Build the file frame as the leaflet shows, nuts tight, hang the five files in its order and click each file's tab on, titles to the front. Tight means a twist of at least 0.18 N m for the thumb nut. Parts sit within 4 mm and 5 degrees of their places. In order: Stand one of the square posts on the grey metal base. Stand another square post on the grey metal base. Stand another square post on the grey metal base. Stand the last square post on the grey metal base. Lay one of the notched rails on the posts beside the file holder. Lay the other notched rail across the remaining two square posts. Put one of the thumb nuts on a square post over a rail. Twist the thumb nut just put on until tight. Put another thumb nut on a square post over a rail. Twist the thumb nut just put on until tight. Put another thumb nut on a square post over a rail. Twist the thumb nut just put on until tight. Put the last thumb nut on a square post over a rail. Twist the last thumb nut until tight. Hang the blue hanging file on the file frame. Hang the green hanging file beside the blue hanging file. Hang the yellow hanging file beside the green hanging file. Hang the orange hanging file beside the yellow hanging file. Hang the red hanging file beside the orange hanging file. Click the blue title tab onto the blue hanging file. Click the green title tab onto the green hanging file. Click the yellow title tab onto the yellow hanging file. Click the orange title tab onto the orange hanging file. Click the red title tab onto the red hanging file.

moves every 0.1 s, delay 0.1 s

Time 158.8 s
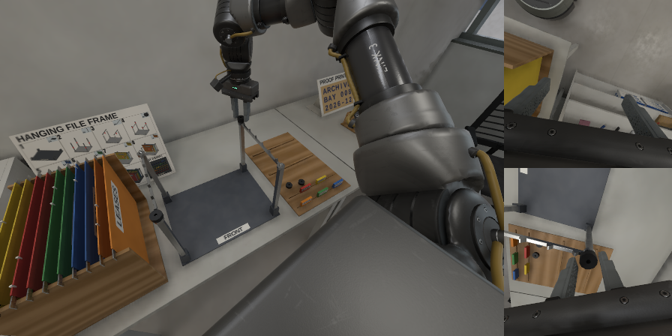C547 R490592399500600500412500548033e537506360 L356586236500600500421500439110e367499177 E462547

hold
R500500500500523500481
R500500500500545500500
R500500500500557500500
R500500500500559500500
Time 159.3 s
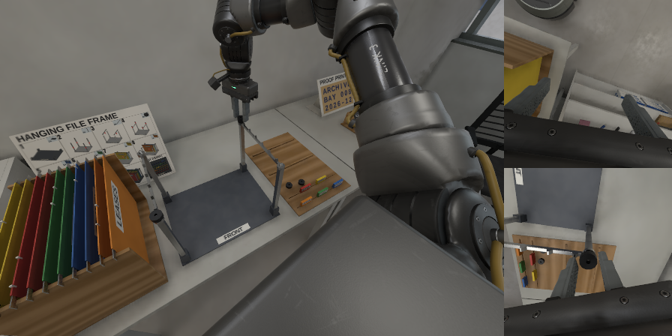C547 R490592399500600500437500578026e538509361 L356586236500600500421500439110e367499177 E462547

R500500500500559500500
R501500500500559500500e503507504
R501500500500558500500
R500500500500559500500e501500500
R500500500500558500500
